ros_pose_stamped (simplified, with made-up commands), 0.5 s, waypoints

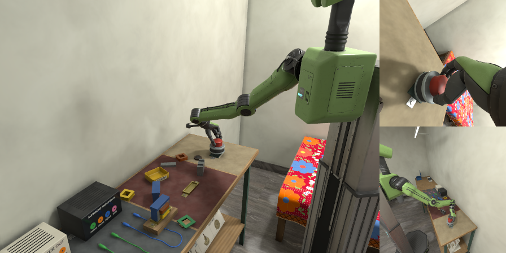R 318 -550 86, -40 29 -87, -55 -83 -3, 55, tips 16 11 124, 24 80 125, 6 80 126, -11 43 56. Camera 623 892 816, -9 -91 -40, -99 11 -1
pose: {position: {x: 0.3184, y: -0.5505, z: 0.0859}, orientation: {x: -0.927, y: 0.275, z: 0.240, w: 0.085}}
gripper: {position: 0.0546}
thumb: {thumb_x: 0.0164, thumb_y: 0.0108, thumb_z: 0.1244}
index: {index_x: 0.0244, index_y: 0.0804, index_z: 0.1253}
middle: {middle_x: 0.0064, middle_y: 0.0804, middle_z: 0.1256}
ring: {ring_x: -0.0107, ring_y: 0.0434, ring_z: 0.0559}

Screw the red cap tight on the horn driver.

pose: {position: {x: 0.3177, y: -0.5496, z: 0.0859}, orientation: {x: -0.974, y: 0.043, z: 0.220, w: 0.024}}
gripper: {position: 0.0651}
thumb: {thumb_x: 0.0154, thumb_y: 0.0063, thumb_z: 0.1244}
index: {index_x: 0.0243, index_y: 0.0866, index_z: 0.1253}
middle: {middle_x: 0.0064, middle_y: 0.0861, middle_z: 0.1256}
ring: {ring_x: -0.0097, ring_y: 0.0404, ring_z: 0.0619}
